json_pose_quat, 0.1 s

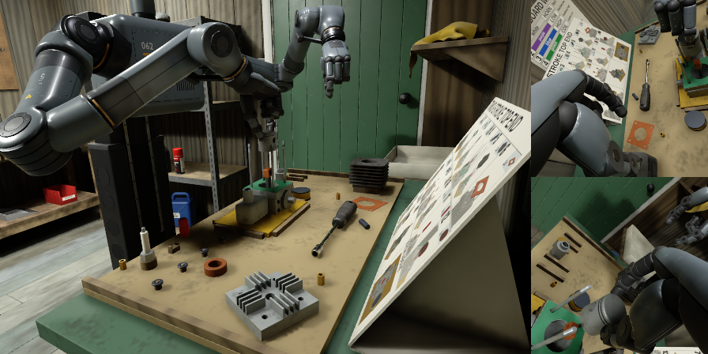R 454 -29 208, 18 13 -97, 8 99 15, 21, tips 17 21 124, 26 71 125, 6 45 64, -14 43 56. L 519 194 284, 0 0 -100, -54 84 0, 30, tips 17 -14 124, 26 -78 125, 6 -43 74, -13 -40 66. Base. Camera 848 -650 301, -53 81 -26, 84 54 -5
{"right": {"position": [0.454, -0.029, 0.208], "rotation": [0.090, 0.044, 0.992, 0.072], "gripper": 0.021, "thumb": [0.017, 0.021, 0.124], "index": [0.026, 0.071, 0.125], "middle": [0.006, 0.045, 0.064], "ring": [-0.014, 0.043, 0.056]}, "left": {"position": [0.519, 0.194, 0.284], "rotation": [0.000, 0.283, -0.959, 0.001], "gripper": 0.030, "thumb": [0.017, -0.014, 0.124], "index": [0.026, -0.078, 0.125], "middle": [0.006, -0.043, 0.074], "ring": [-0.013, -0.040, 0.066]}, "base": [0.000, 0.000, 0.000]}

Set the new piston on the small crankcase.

{"right": {"position": [0.453, -0.030, 0.207], "gripper": 0.005, "thumb": [0.020, 0.037, 0.121], "index": [0.025, 0.056, 0.121], "ring": [-0.013, 0.043, 0.056]}, "left": {"index": [0.027, -0.078, 0.125], "ring": [-0.013, -0.041, 0.066]}}
